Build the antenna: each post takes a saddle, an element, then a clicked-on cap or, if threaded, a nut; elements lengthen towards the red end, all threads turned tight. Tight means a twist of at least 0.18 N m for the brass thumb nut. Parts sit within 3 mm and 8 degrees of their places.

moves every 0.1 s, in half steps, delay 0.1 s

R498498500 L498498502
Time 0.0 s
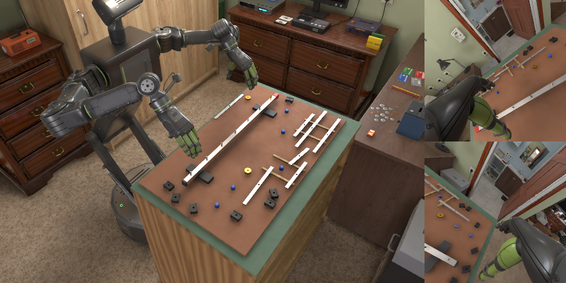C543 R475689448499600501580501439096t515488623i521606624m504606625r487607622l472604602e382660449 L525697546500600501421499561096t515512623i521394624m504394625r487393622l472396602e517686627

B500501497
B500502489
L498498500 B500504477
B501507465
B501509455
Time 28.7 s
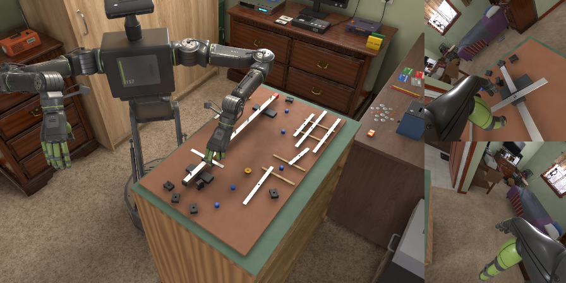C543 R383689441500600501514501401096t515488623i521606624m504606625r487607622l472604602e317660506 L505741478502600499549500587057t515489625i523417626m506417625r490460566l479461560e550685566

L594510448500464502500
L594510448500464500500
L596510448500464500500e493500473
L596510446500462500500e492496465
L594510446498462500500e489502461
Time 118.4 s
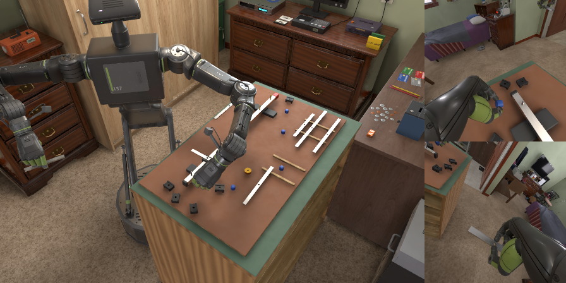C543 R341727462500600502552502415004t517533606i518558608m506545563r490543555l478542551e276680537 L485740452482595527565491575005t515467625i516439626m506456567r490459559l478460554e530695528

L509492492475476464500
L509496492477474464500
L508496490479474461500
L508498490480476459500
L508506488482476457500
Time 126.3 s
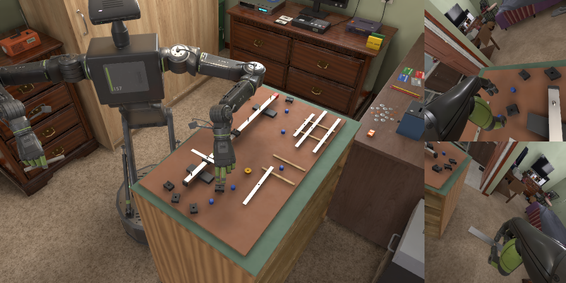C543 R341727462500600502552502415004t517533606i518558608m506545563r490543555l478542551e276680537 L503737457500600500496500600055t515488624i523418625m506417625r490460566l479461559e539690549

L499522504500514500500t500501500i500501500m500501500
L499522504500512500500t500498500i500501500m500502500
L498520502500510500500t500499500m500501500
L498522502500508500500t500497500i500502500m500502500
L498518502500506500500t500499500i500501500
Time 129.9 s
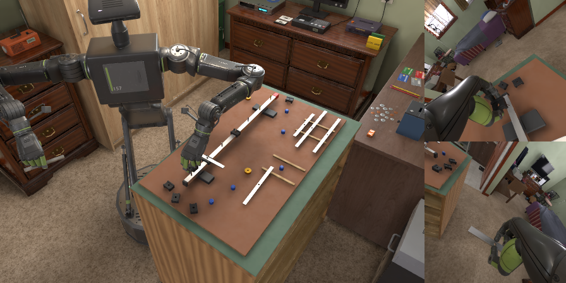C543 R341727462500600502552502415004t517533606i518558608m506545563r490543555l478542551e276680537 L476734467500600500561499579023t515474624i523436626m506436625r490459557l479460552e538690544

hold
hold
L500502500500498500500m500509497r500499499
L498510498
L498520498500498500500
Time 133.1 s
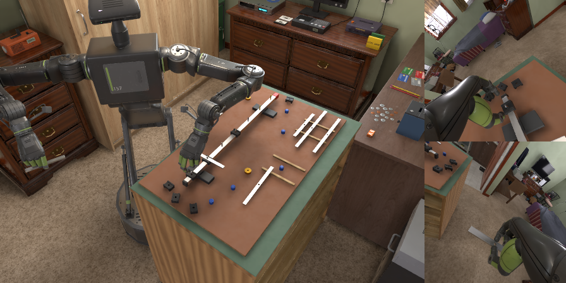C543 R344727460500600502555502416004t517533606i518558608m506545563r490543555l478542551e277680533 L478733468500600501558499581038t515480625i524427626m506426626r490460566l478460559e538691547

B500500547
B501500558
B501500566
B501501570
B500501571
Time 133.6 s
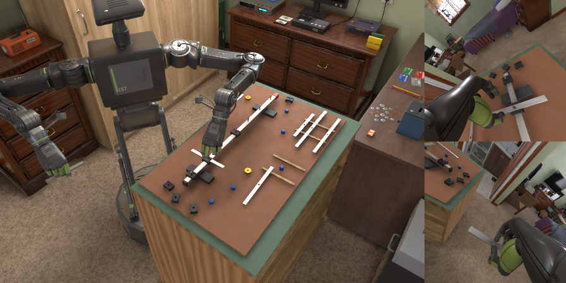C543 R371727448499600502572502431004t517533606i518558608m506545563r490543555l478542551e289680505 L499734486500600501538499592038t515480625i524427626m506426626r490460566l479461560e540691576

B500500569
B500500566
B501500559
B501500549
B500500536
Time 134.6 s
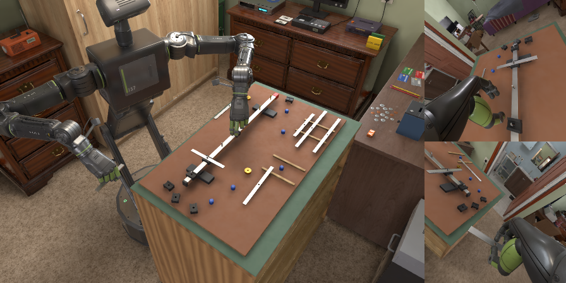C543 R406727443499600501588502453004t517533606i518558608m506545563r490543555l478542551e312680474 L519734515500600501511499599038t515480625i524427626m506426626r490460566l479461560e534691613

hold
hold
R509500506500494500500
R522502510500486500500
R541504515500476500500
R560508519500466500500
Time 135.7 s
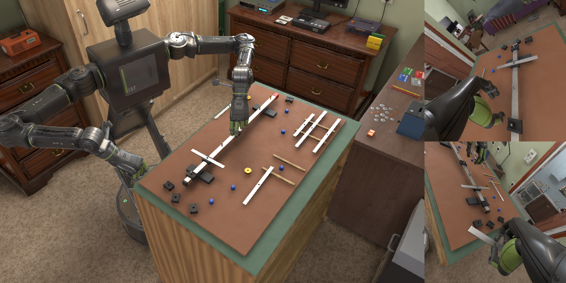C543 R429731450499600501600501499004t517533606i518558608m506545563r490543555l478542551e332682459 L519734515500600501511499599038t515480625i524427626m506426626r490460566l479461560e534691613

R589512530498448500500e605508462
R589512530500446498500e608510470
R589514530500446498500
R587514531500448500500
R585512529500450498500
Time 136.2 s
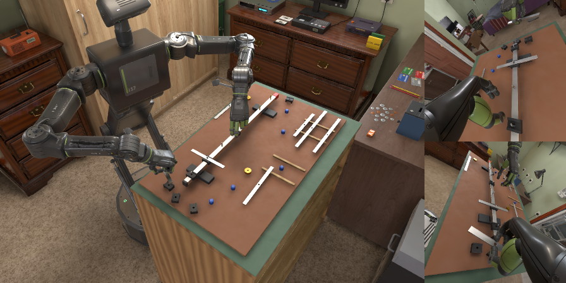C543 R457736459498600501585501553004t517533606i518558608m506545563r490543555l478542551e368686450 L519734515500600501511499599038t515480625i524427626m506426626r490460566l479461560e534691613

R576512527500454498500
R565510523500460500500
R546508516500472500500
R526502509498484498500
R509498504498492498500
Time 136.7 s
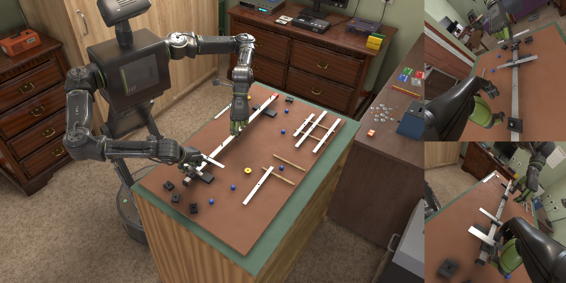C543 R475739465498600501561500579004t517533606i518558608m506545563r490543555l478542551e391690453 L520734515500600501511499599038t515480625i524427626m506426626r490460566l479461560e534691613

hold
hold
hold
hold
hold
hold
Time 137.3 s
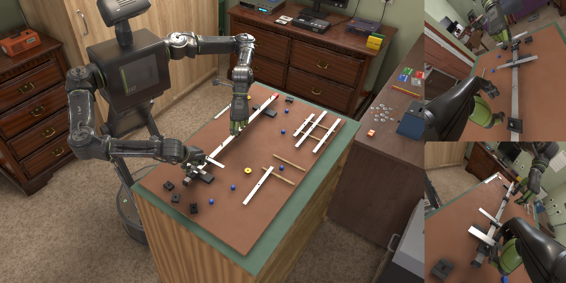C543 R476739466499600500559501581004t517533606i518558608m506545563r490543555l478542551e391690453 L519734515500600501511499599038t515480625i524427626m506426626r490460566l479461560e534691613

R496498499
hold
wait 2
R496504501500502500500
R496510503
R496518501502504500500
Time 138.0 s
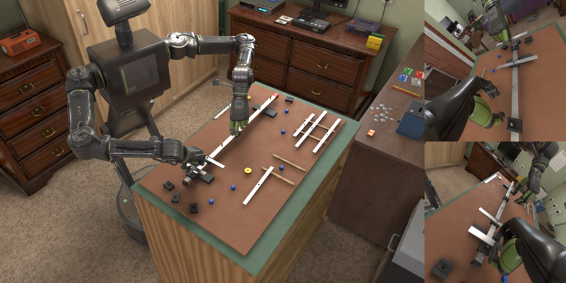C543 R476740465499600500560501580004t517533606i518558608m506545563r490543555l478542551e391691453 L519734515500600501511499599038t515480625i524427626m506426626r490460566l479461560e534691613

R496524501e496506501
R496524501500502500500e502508502
R498518500498502500500e504504501
R498516502494500503500e509502502
R498514502489500506500
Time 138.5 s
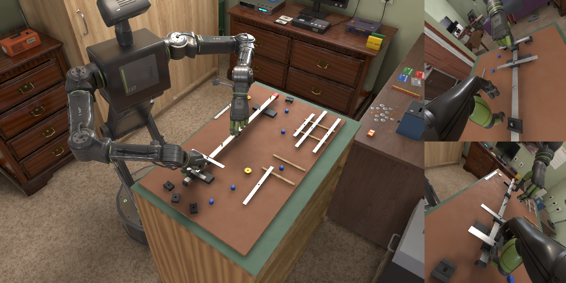C543 R476746466498600500562501579004t517533606i518558608m506545563r490543555l478542551e391692453 L519734515500600501511499599038t515480625i524427626m506426626r490460566l479461560e534691613

R498510502489500508500
R498508500491500508500
hold
R498500500498500500500
hold
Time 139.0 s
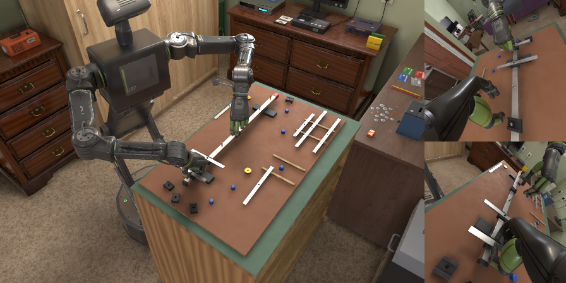C543 R476749465492599493561510579004t518533607i518558607m506545563r490543555l478542551e393691454 L520734515500600501511499599038t515480625i524427626m506426626r490460566l479461560e534691613

hold
Rt500501499i501496498
R496498501500502500500t499500500i500499500
Rt500498500i500502500
R496494501500498500500t500496500i500505500
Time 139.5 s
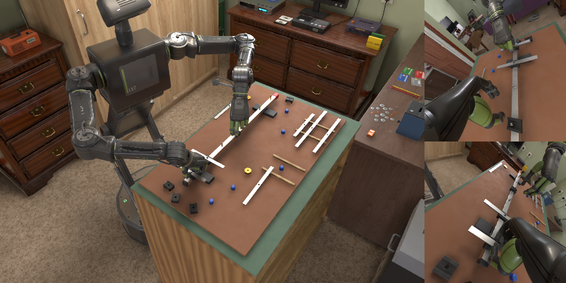C543 R476749466492599493562511578004t518532607i518558608m506545563r490543555l478542551e393691454 L519734515500600501511499599038t515480625i524427626m506426626r490460566l479461560e534691613

R498488500t500493501i499510500m500499503r500499502l500499501
R498482500t500495500m500499507r500498506l501497503
R496478503m500498507r500499504l500499504
R496476503m500500506r500499503l500499503
R498484500m500500505r500499505l501499505
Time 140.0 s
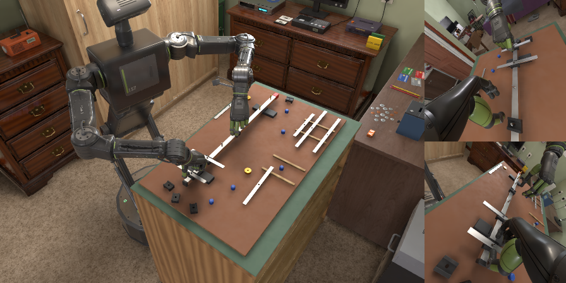C543 R476745466492599492561511579015t518526607i517568607m506543570r490541560l478540554e393689453 L519734515500600501511499599038t515480625i524427626m506426626r490460566l479461560e534691613

hold
Rr500500504l501500504
Rm500500501
R494496501500502500500l500500501
R485492497500506500500
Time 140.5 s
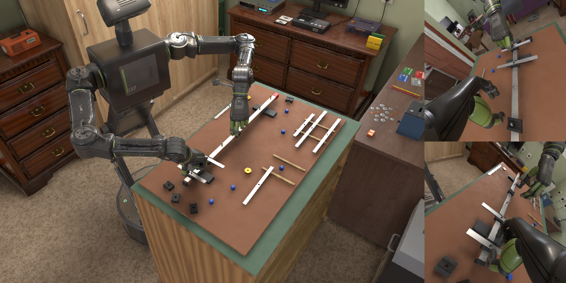C543 R476744466492599492561511579015t518526607i517568607m506543574r490540565l479539559e393689453 L519734515500600501511499599038t515480625i524427626m506426626r490460566l479461560e534691613

R472488491500514498500
R450480485502528498500
R427476477502540498500e405480483
R407472470503550495500e378474488
R397472470503556495500
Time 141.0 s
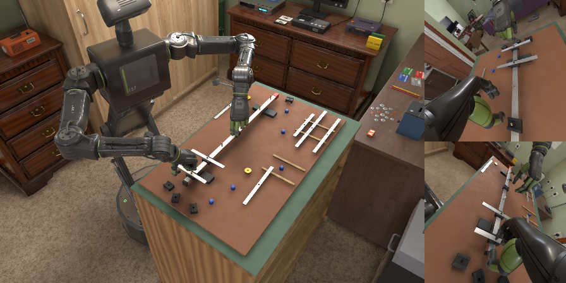C543 R463740461492600495579509561015t518526607i517568607m506543574r490540566l479539560e371685450 L519734515500600501511499599038t515480625i524427626m506426626r490460566l479461560e534691613

R393474469504560497500
R395474468504560497500
R394474466501560496500
R394474466499560496500
R392476467501562496500
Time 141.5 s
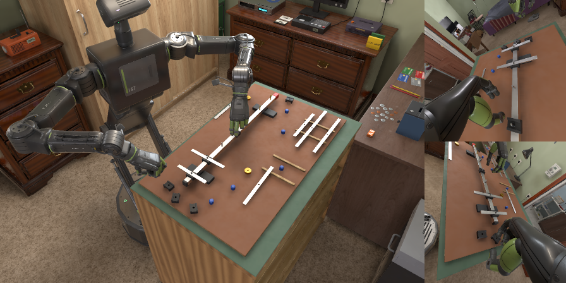C543 R434733452495600500600505508015t518526607i517568607m506543574r490540566l479539560e335681458 L519734515500600501511499599038t515480625i524427626m506426626r490460566l479461560e534691613

R397476468501560496500
R406478473500554498500
R421480478500546500500
R444486484500532500500
R466490490500518500500
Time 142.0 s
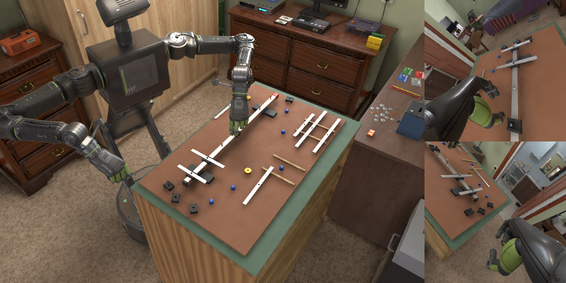C543 R409727445499600502591502459015t518526607i517568607m506543574r490540566l479539560e314680473 L519733515500600501511499599038t515480625i524427626m506426626r490460566l479461560e534691613

R485494497500508500500
R496498501
hold
R498498502
L498496502
L498488502
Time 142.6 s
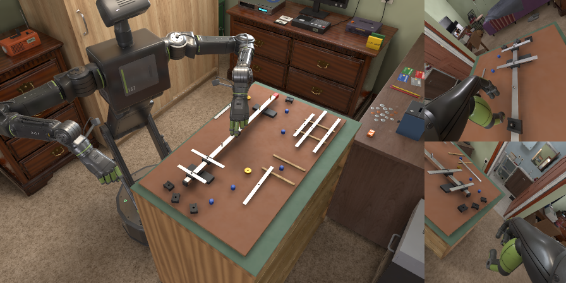C543 R406727443499600502589502454015t518526607i517568607m506543574r490540566l479539560e312680474 L519734515500600501511499599038t515480625i524427626m506426626r490460566l479461560e534691613

L498476502
L498460502
L498450502
L498456502
L500470502
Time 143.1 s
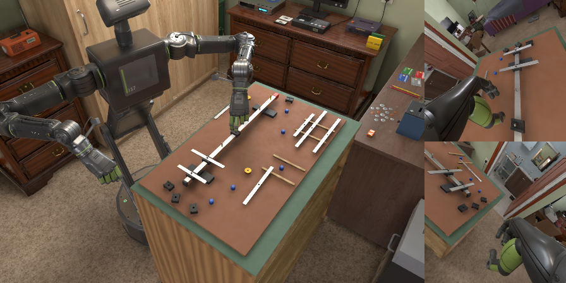C543 R406727443499600502589502454015t518526607i517568607m506543574r490540566l479539560e312680474 L519725515500600501511499599038t515480625i524427626m506426626r490460566l479461560e534688612

L500484502
hold
hold
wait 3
L498500500
hold
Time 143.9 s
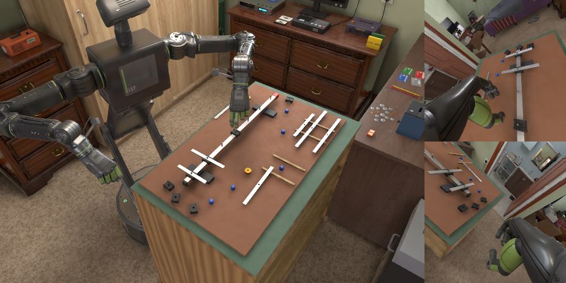C543 R406727443499600502589502454015t518526607i517568607m506543574r490540566l479539560e312680474 L519722515500600501511499599038t515480625i524427626m506426626r490460566l479461560e534688612

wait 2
L498498500
L499498494
L497500482499498504500
L494502467499496506500e505502471
L491502453499496508500e506500456
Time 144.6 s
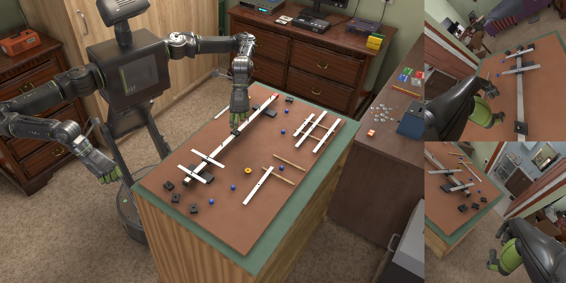C543 R406727443499600502589502454015t518526607i517568607m506543574r490540566l479539560e312680474 L519723512498600500510500599038t515480625i524427626m506426626r490460566l479461560e535689607

L487502439499496508500e506502442
L481506430501494508500e503504428
L477504419501494508500e499500417
L472504412501494508500e493496408
L462506405503492508500e488488403
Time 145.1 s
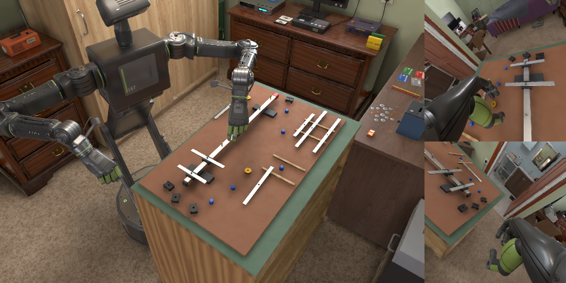C543 R406726443499600502589502454015t518526607i517568607m506543574r490540566l479539560e312679474 L515724495490600501506499600038t515480625i524427626m506426626r490460566l479461560e536689591

L456506402503492506500e479488394
L451504401502492502500e471484396
L447500402502490500500e463474399
L444502407502490498500e453478397
L441496411501492494500e448472406
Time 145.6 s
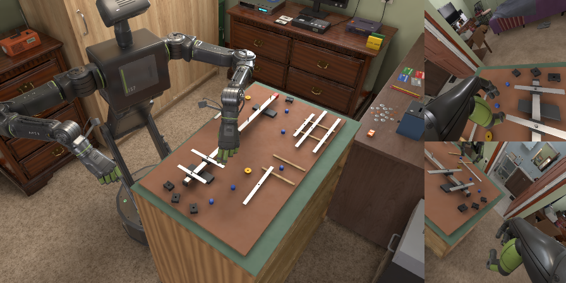C543 R406727443499600502589502454015t518526607i517568607m506543574r490540566l479539560e312680475 L501727465486599504497495600038t515480625i524427626m506426626r490460566l479461560e526683557

L442496419499492492500e444472415
L444494429499490492500e439476422
L448486436496492491500e439470432
L451490446496492491500e441474444
L457486455494494491500e447480453
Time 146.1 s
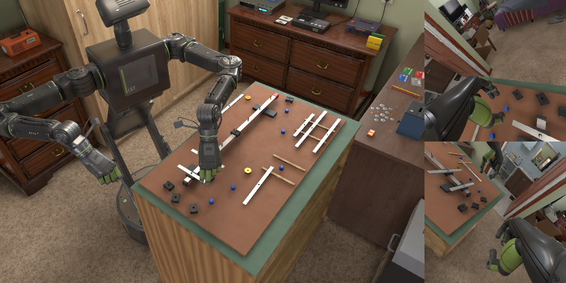C543 R406727443499600502589502454015t518526607i517568607m506543574r490540566l479539560e312680474 L487726443493600504490496599038t515480625i524427626m506426626r490460566l479461560e510675537

L465486464494496491500e452484462
L473490472497496492500e458488469
L480490481497496494500e467492477
L488492492e481496487
hold
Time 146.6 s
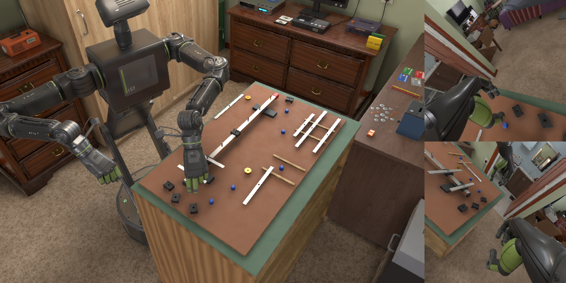C543 R406727443499600502589502454015t518526607i517568607m506543574r490540566l479539560e312680474 L479723434500600501485499599038t515480625i524427626m506426626r490460566l479461560e501672530

hold
hold
hold
L498498502
hold
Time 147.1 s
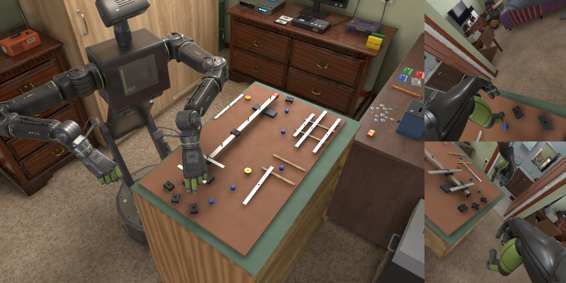C543 R406727443499600502589502454015t518526607i517568607m506543574r490540566l479539560e312680474 L479723434500600500485500599038t515480625i524427626m506426626r490460566l479461560e501672530

L501504504t500510500i500490500m500491500
L501516504
L501536504
L499560504
L499576504
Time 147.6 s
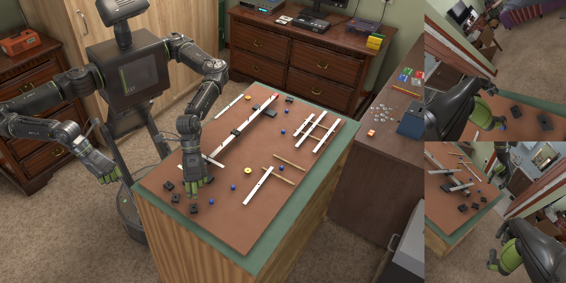C543 R406727443499600502589502454015t518526607i517568607m506543574r490540566l479539560e312680474 L478731434500600500485500599057t515489625i524417626m506417626r490460566l479461560e501677530

L499582506e495540497
L501572506
L501550504
L499526504
L501508504
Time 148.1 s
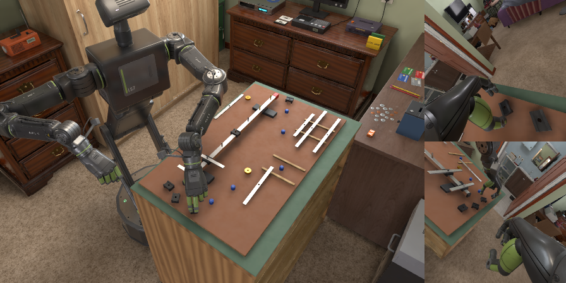C543 R406727443499600502589502454015t518526607i517568607m506543574r490540566l479539560e312680474 L478748434500600501485499599057t515490625i524417626m506417626r490460566l479461560e501685529

L501500504
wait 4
L501496504
hold
L503496504
hold
hold
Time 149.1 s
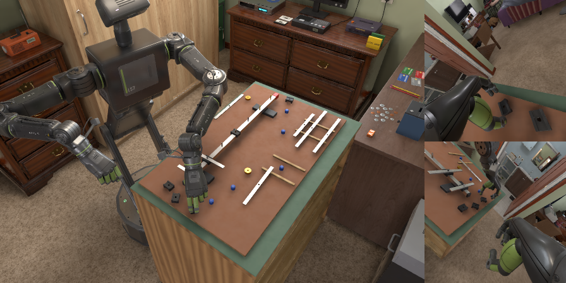C543 R406727443499600502589502454015t518526607i517568607m506543574r490540566l479539560e312680474 L478748434500600500485500599057t515490625i524417626m506417626r490460566l479461560e501685530

L499510504t500493500i500504500m500505500
L499526504
L498532502i500504500m500506500
L500528502t500496500i500505500m500506500
L501524504t500496500i500506500m500506500
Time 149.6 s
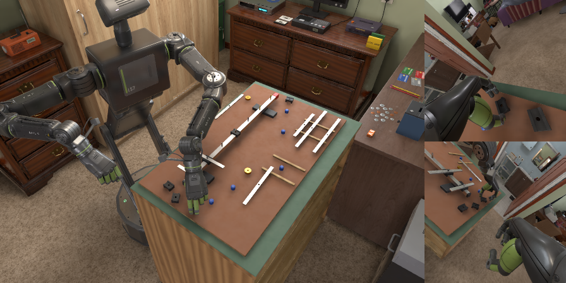C543 R406727443499600502589502454015t518526607i517568607m506543574r490540566l479539560e312680474 L478754434500600501485499599046t515483625i524422626m506423626r490460566l479461560e500689529

L501516504t500496500i500506500m500506500
L501508504t500496500i500507500m500506500
L501504504t500495500i500507500m500506500
Lt500498500i500507500m500501500
L501500504500498500500t500495499i500503499m500503499
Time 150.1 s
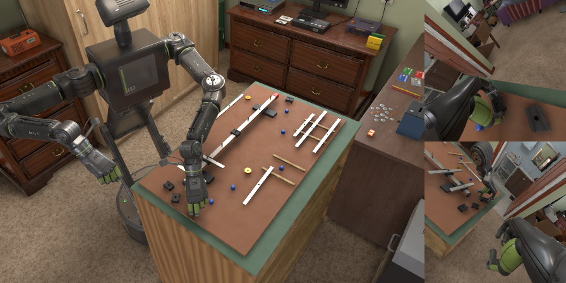C543 R406727443499600502589502454015t518526607i517568607m506543574r490540566l479539560e312680474 L478757434500600500485500599033t515479625i524431626m506431626r490460566l479461560e499691529

L501498504500500500500t501487497i499506498m500506497r500500498l500500498e498510500
L499496504t502479495i499509497m500510496r500500497e498512500
L501490504t502479494i499510497m500510496l501500497
L501482504t502478494i499511497m500511496r500500497
L504466513500498500500r500500497l501499497
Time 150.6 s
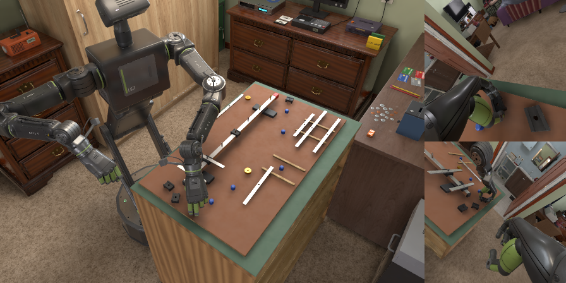C543 R406727443499600502589502454015t518526607i517568607m506543574r490540566l479539560e312680474 L478757435500600500485500599031t515477624i524432625m507432625r490460563l479461557e500691530

L509452527500492500500r500500497
L519440547500486500500
L527436568500480500500m499511497r500500497l500500498
L534442587500474500500
L538456599500470500500e562464560
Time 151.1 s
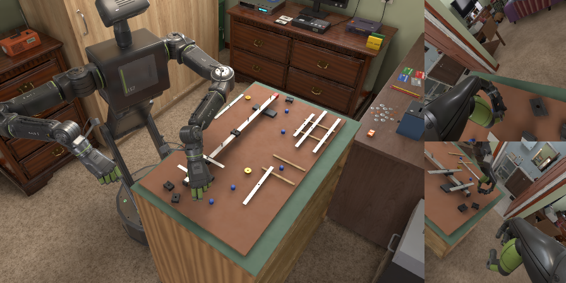C543 R406727443499600502589502454015t518526607i517568607m506543574r490540566l479539560e312680474 L483743446500600500473500596031t515477624i524432625m507432625r491460559l479460553e514682540

L539472605500468502500m499511496r499499498l500499498e557472565
L542484608502468502500e551478568
L545492612502466500500
L543492614502466500500r500498499l500499499
L543490614502466500500
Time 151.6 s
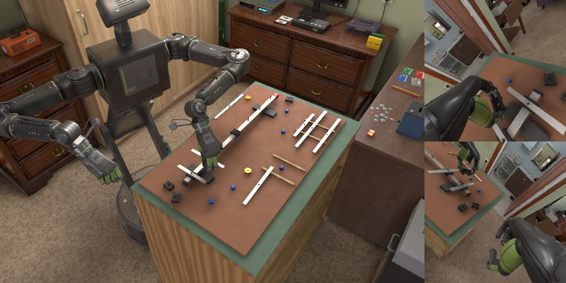C543 R406727443499600502589502454015t518526607i517568607m506543574r490540566l479539560e312680474 L494737476500600499445500583031t515477624i524432625m506432626r490459557l479459551e528677560

L545494612502466502500
L541494604502468502500e528492574
L535496593502472500500e520488563
L527496568502480500500e513494548
L516498544502488500500
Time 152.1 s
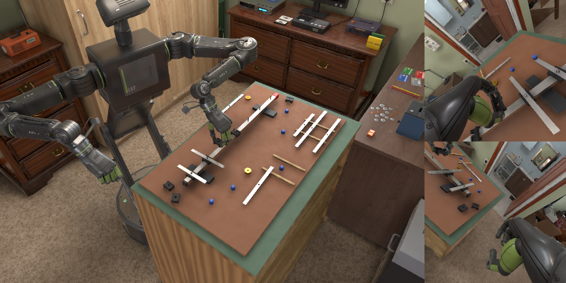C543 R406726443499600502589502454015t518526607i517568607m506543574r490540566l479539560e312679474 L504735503500600500424500565031t515477624i524432625m506432626r490457556l478458551e534676579

L508500521502494500500
hold
hold
hold
hold
